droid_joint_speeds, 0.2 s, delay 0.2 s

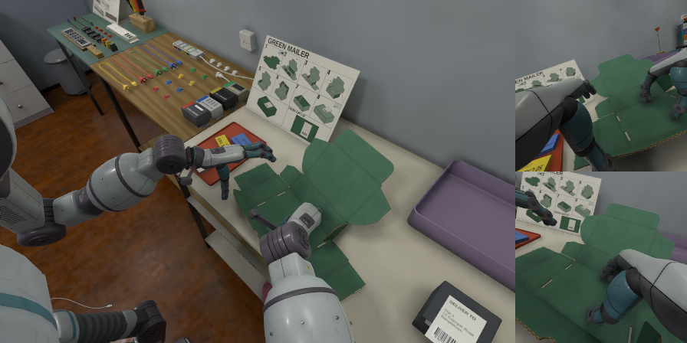R joints 55 48 -66 120 17 -53 77, 591 -56 24, 3 36 -93, 100 7 7, 77, tips 29 14 153, 30 111 155, 7 110 153. L joints 10 21 -9 130 17 -52 19, 567 131 83, 35 -30 -89, -92 10 -39, 119, tips 21 37 138, 29 -151 138, 6 -153 139. Torso joints 488. Base. Camera 295 -381 778, 33 57 -75, 81 -58 -7

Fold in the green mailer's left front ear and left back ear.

[0.00, 0.00, 0.00, 0.02, -0.01, -0.01, 0.01, 0.27, 0.000, 0.000, 0.000, 0.000, 0.000, 0.000, 0.000, 0.000, 0.000, 0.31, -0.18, -0.01, -0.19, -0.09, -0.36, 0.15, 0.00, 0.000, 0.000, 0.000, 0.000, 0.000, 0.000, 0.000, 0.000, 0.000, 0.000, 0.000, 0.000, 0.00]
